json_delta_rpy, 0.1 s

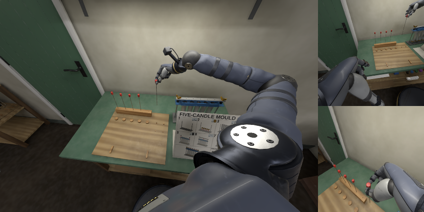R 541 -329 352, 23 52 -82, 92 -40 0, 2, tips 15 34 124, 16 58 125, 6 44 64, -10 41 57, -21 41 52. L 400 341 332, -25 -43 -87, -87 50 0, 72, tips 15 12 123, 16 -105 124, 6 -43 74, -10 -40 66, -22 -39 60. Base. Head -35 47. Camera 115 -46 692, 56 -39 -73, -57 -82 0

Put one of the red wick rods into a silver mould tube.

{"right": {"position": {"x": -16.6, "y": -13.1, "z": 11.6}, "rotation": {"roll": 0.1, "pitch": 0.2, "yaw": 0.3}, "grip": 0.00, "little": {"little_x": -0.3, "little_y": 0.9, "little_z": -0.7}}}
